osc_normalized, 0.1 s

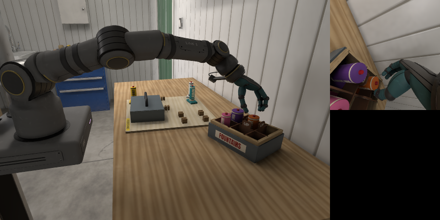R 718 -87 120, 2 -45 -89, 100 -1 4, 38, tips 12 14 104, 18 64 105, 4 65 105. Base. Camera 309 -610 370, 20 90 -39, 98 -22 -1

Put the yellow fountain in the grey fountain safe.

[-0.095, 0.124, 0.003, 0.026, -0.006, -0.001, 0.05, 0.000, 0.000, 0.000, 0.000, 0.000, 0.000, 0.000, 0.000, 0.000, 0.000, 0.000, 0.000]
